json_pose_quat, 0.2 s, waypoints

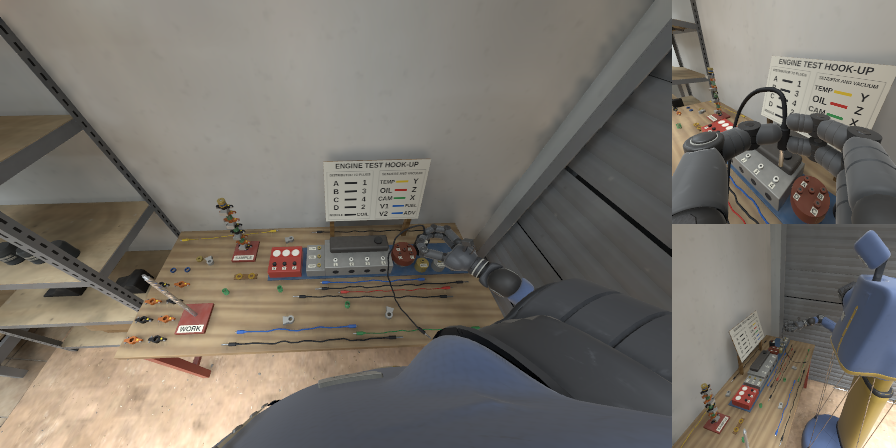R 488 -477 373, 93 34 -14, 34 -94 1, 4, tips 0 -14 157, 15 12 159, -15 14 160. Base. Camera 124 -33 988, 62 -21 -75, -33 -94 0
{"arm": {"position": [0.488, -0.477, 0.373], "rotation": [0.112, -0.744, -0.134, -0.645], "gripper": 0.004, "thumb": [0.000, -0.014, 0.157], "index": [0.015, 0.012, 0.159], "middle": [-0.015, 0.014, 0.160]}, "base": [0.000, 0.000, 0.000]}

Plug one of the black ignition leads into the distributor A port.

{"arm": {"position": [0.512, -0.509, 0.340], "rotation": [0.120, -0.745, -0.144, -0.640], "gripper": 0.000, "thumb": [0.000, -0.001, 0.148], "index": [0.015, 0.000, 0.152], "middle": [-0.015, 0.001, 0.152]}}
